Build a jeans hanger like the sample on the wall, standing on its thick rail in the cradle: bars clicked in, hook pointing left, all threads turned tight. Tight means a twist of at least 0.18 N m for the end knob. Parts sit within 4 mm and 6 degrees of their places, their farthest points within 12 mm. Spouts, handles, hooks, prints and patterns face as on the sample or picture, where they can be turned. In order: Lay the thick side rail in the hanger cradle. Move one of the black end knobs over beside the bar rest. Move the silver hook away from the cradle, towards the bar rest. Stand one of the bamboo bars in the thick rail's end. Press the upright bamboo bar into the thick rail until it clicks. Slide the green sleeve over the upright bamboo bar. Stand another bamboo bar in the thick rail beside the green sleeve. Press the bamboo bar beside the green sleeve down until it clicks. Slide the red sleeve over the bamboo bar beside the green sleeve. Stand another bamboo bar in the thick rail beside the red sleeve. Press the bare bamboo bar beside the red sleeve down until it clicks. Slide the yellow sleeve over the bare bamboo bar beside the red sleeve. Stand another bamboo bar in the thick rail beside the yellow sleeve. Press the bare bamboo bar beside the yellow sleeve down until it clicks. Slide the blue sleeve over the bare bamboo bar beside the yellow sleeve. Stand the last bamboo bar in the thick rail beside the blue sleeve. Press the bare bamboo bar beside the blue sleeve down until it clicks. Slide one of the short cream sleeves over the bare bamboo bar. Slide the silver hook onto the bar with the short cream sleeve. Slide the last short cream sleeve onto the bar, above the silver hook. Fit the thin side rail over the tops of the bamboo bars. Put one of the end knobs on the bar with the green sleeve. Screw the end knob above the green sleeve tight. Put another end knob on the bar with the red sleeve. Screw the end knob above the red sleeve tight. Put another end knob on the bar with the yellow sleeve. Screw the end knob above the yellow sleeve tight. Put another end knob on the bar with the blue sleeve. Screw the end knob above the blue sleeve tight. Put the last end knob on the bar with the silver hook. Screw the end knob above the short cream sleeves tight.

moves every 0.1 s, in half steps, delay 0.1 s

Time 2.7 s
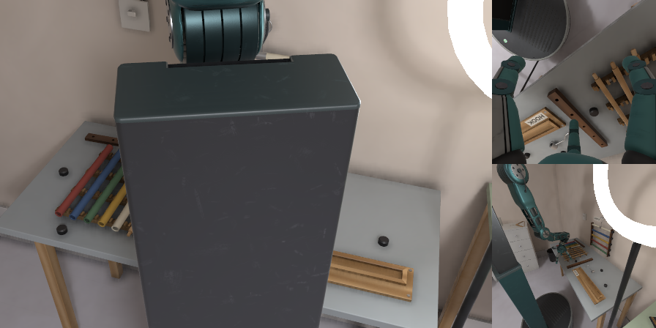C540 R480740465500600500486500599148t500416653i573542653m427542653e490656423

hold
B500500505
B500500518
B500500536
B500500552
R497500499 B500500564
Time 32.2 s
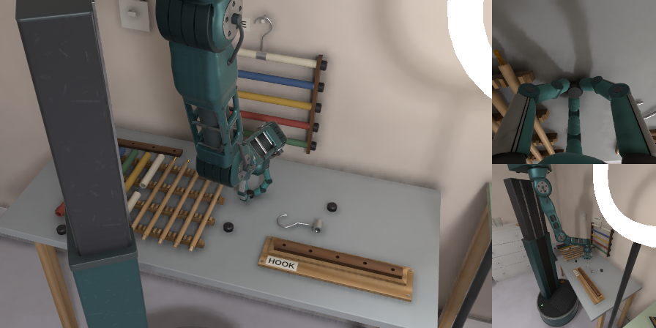C540 R509756527499600501559501420020t500483651i516509651m484509651e494671458

Rt500499500
Rt500498500i501501500m499501500
Rt500498500i502501500m498501500
Rt500494500i504502500m496502500
Rt500492501i505503501m494503501
Rt500492501i506504501m494504501
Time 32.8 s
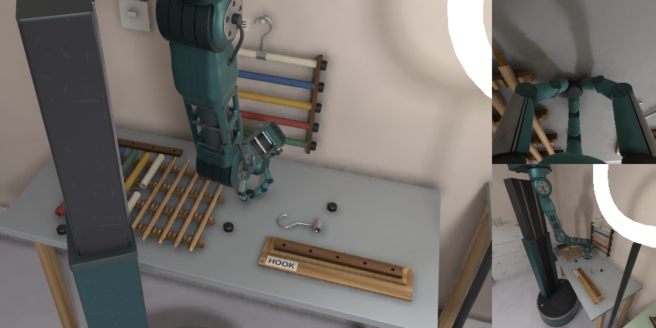C540 R509756527500600501559500420027t500479651i519511651m481511651e494671458

Rt500493502i506503502m494503502
R499500498t500495501i505503501m495503501
R499492498t500499500i499500500m500500501
R499480498t500507498i492495497m508496497
R500458500t500513495i484491493m516491493
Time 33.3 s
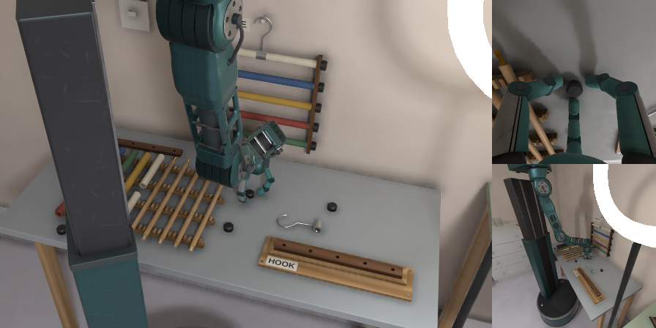C540 R509755527500600500559500420038t500473652i523513652m476514652e494672457

R502440499500496500500t500515494i482489491m518489491
R511430495501474493500t500495502i506504503m494503503
R521434489500448487500
R530454485500426482500
R537476484498416479500
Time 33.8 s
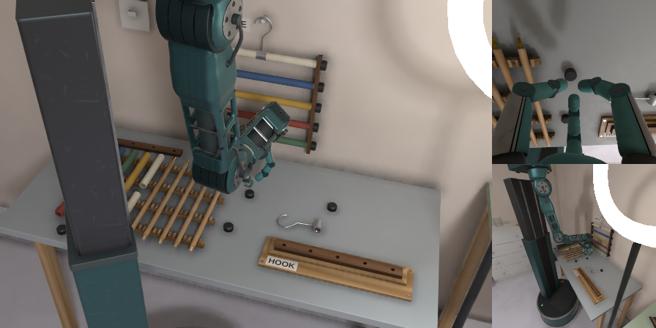C540 R511741526505600502573498431025t500478651i517510650m483510650e493672454

R538492483498410479500
R538498483500410478500
R538504481500410478500
R539504480500410478500
R539504480498410479500
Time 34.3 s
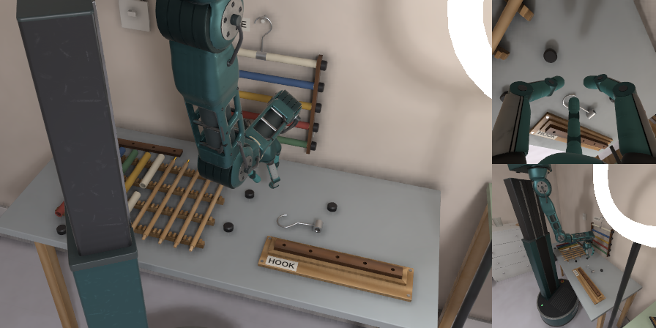C540 R522739521520597514597478509034t500474652i522513652m478513652e496671458

R539504480498410479500
R538504481497410481500
R537502479496408482500
R536500478494408483500
R534500474491408487500
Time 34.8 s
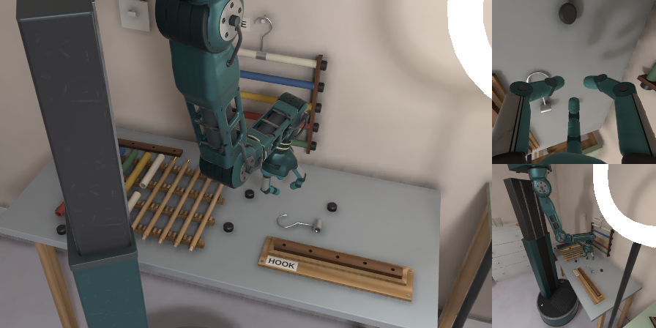C540 R532739517520594528563466570034t500474652i522513652m478513652e496671457

R533498472486408489500
R532494470484408490500
R530492471481410489500
R531492469479410490500
R529494470478410491500
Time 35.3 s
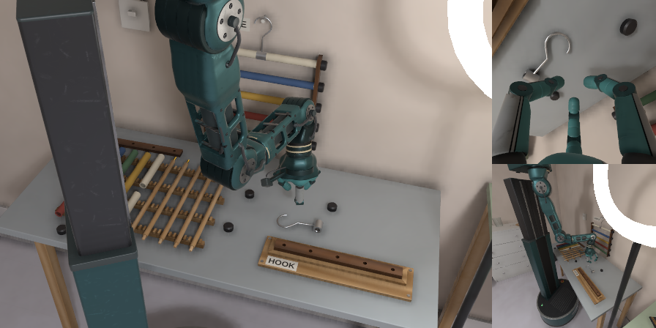C540 R540738510506596528488473595034t500474652i522513652m478513652e497671456

R529496470478410491500
R528498470479410490500
R528504470479412490500
R522516473480422492500
R518526478483434493500
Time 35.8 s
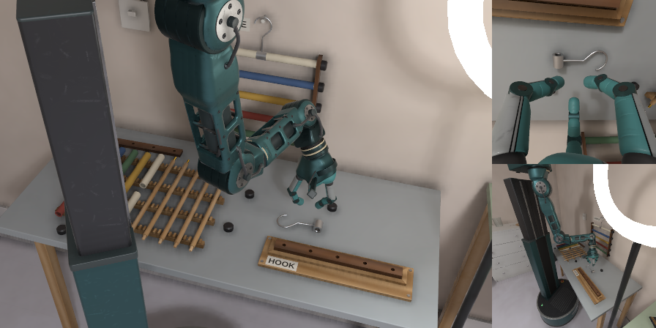C540 R547738502498599510421492560034t500474652i522513652m478513652e496672454

R512528483488454495500
R506524490494474496500
R503514496499490498500
R499506498500496500500
hold
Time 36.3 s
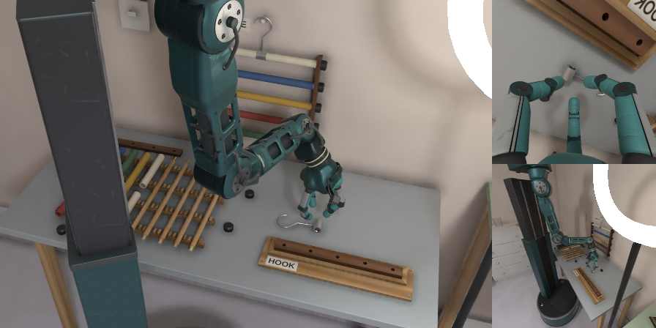C540 R551743498500600501404500529034t500474652i522513652m478513652e494672451

R500500500
Rt500490500i496497501m504497501
hold
Rt500491500i496497501m504497501
Ri494497499m506497499
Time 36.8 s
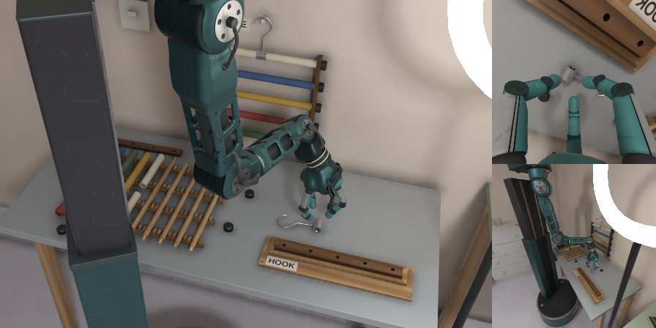C540 R551744498500600500404499528036t500466652i519511653m481511653e494672451

hold
hold
hold
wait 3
R500508500
R498516501
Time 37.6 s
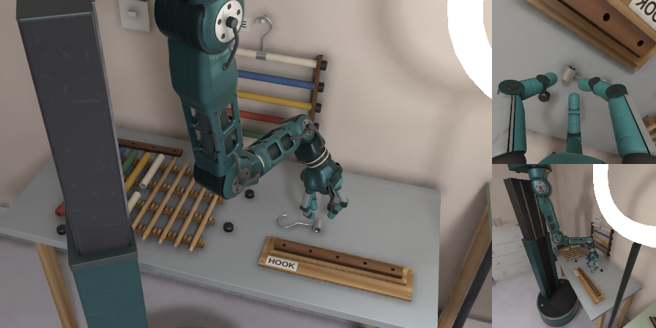C540 R551744498500600501404499528030t500463652i514508652m486508652e494672451

R498528501499500498500
R498538501
R498542501
R498540501
R500532500
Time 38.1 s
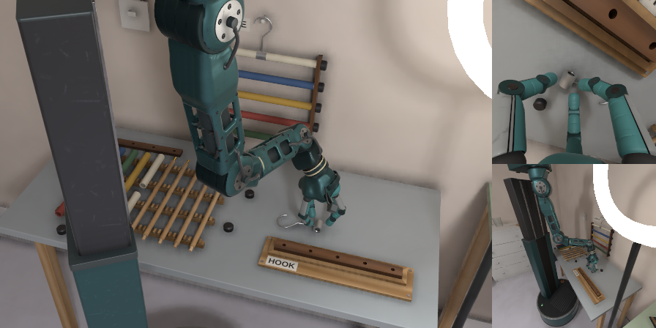C540 R550751498500600500404500528030t500463652i514508652m486508652e495672453

R500522500
hold
hold
hold
Rt500505503i495497500m505497500
hold
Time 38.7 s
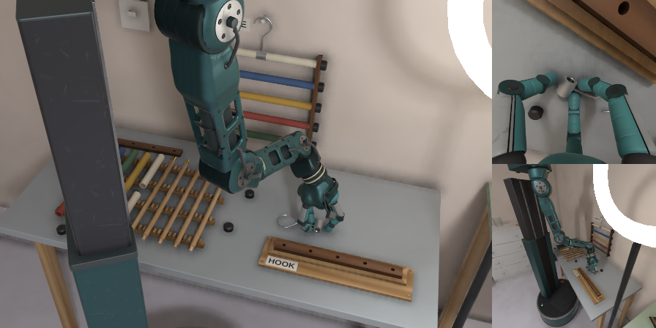C540 R550756498500600500404500528029t500463652i514508652m486508652e496672455

Ri495497500m506497499
Rt500505502i493496498m507496498
Rt500506502i492496497m507496497
Ri491495495m508495496
Rt500510499i491495494m509495494
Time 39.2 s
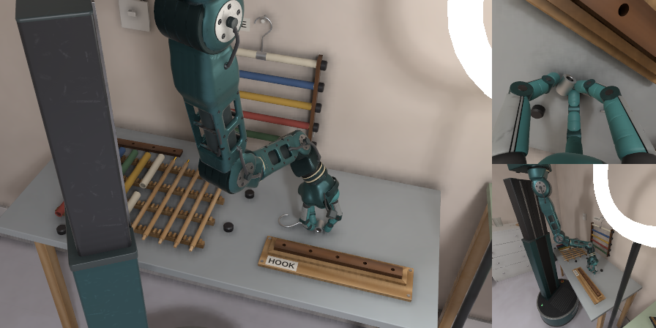C540 R551755498502600500404501528018t500467657i508505652m492505652e496672455

Ri491495494m509495494
Rt500509499i491495494m509495494
Ri491495494m509495495
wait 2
R496498500
R496486500
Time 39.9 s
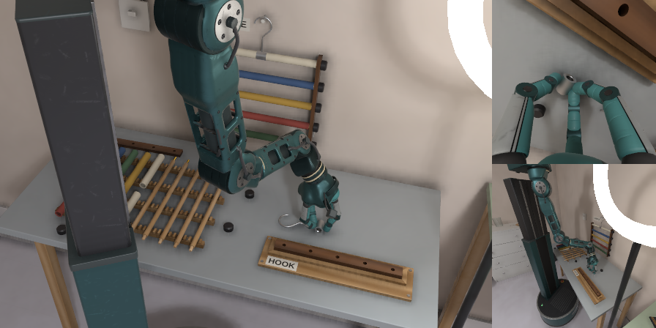C540 R550755498501600500404501528012t500470658i505503650m495503650e496672454

R498462501
R498442501501504502500t500508499
R489432501506522504500
R479432506514546506500t500509499
R467450510520570508500
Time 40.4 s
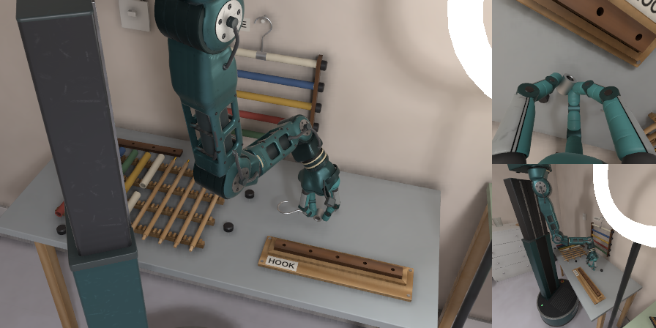C540 R549743498499600503407498538012t500470659i506503650m495503650e494672452

R459474512523584511500
R454492512524592512500
R453500513524592512500
R453502513523592511500
R453504513523592511500
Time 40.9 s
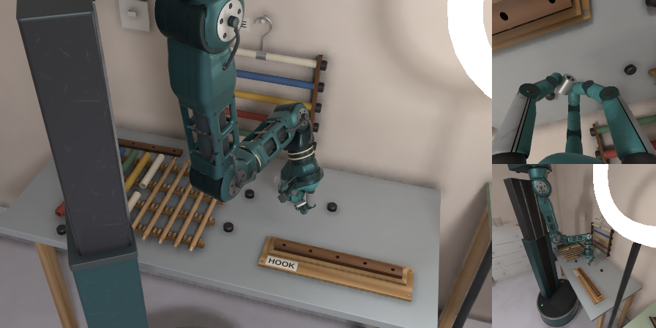C540 R538738502501597525459478588012t500470659i506503650m495503650e492673450

R453504513521592512500
R454502514522592513500
R454502514518592513500
R454502514514594515500
R454500514507594519500
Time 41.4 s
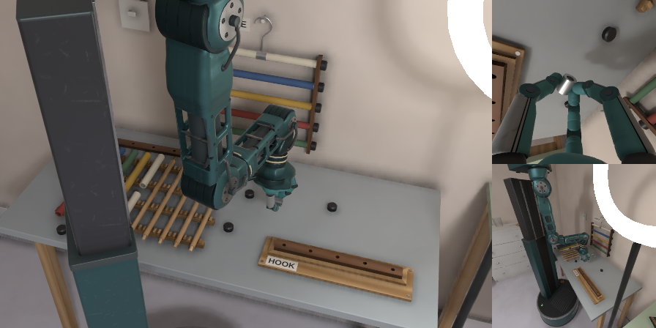C540 R524738506519592534545461581012t500470659i506503650m495503650e488673444

R455498513502592521500
R458494514496592527500
R462492513493590530500
R463492512489590532500
R464498509486588534500
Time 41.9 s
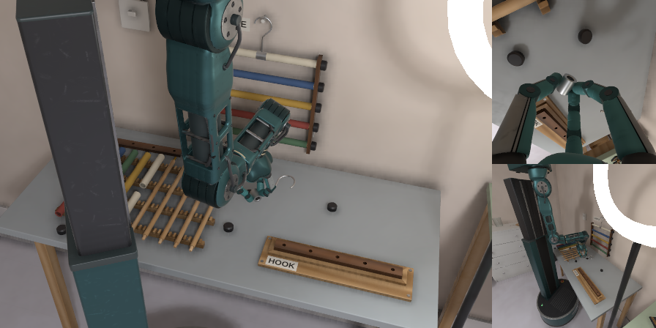C540 R513737508517598513596481522012t500470659i506503650m495503650e489673446

R468516507488580533500
R471536505489570528500
R481548503493544517500
R492550502497520508500
R500550500
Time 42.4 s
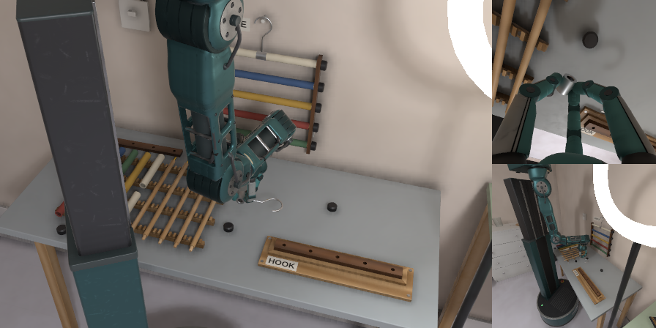C540 R507745509500600500597500474012t500470659i506503650m495503650e491673449

R502546499
R502538499
R500528500
R500516500
hold
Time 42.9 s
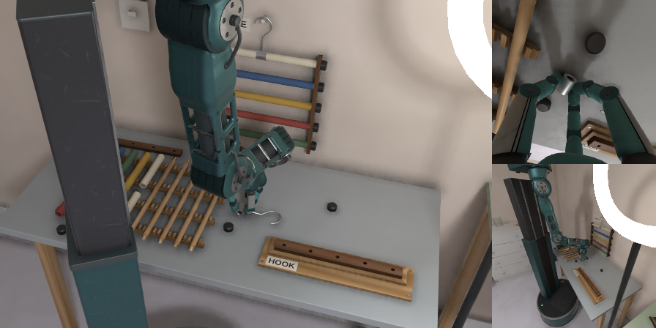C540 R507754509500600500596500473012t500470659i506503650m495503650e492672451

hold
Rt500493499i504503500m496503500
Rt500495498
Rt500495498
Rt500495498i505503500m496503500
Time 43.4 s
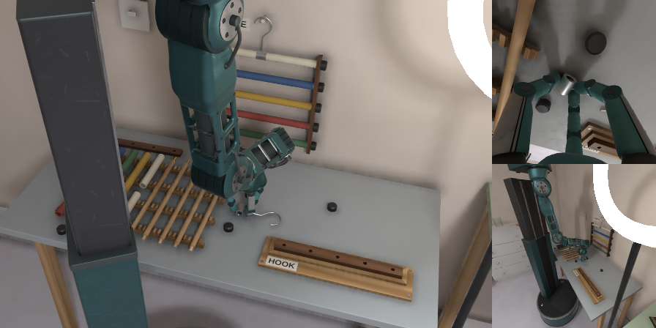C540 R507755509500600501596500473019t500466658i509505650m492505650e493672452

Rt500495498i506504502m494504502
Rt500495498m494504502
Rt500498498
Rt500501498
Rt500502498
Rt500502498
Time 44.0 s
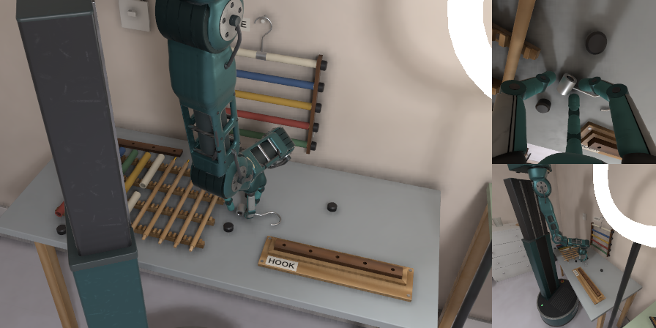C540 R507755509500600501596500473032t500462653i515509652m485509652e493672451

Rt500501499
hold
R500498500t500503500i506503500m495503500
R500490500t500508500
R500478500t500512500
R496456497t500501500i499500500m501500500
R487442493t500503498i492495497m508495497
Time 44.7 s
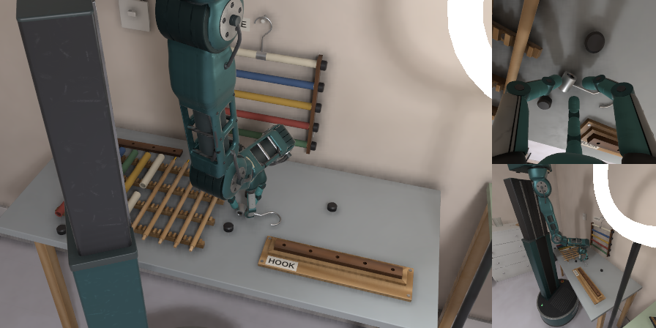C540 R507750509500600501596500473033t500472652i520511652m480511652e491673450

R462444474t500505500i501500500m499500500
R435458454t500507499i496498498m504498498
R415472442t500511497i490494495m510494495
R410484440t500500501i503502502m496502502
R419496445i507504503m493504503
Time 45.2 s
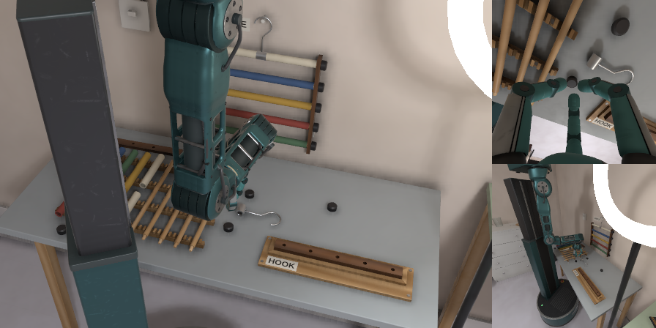C540 R491740498501600501596500473015t500480650i512507649m488507649e483673433

R432502454t500496502
R454504467
R472504480
R487502491
hold
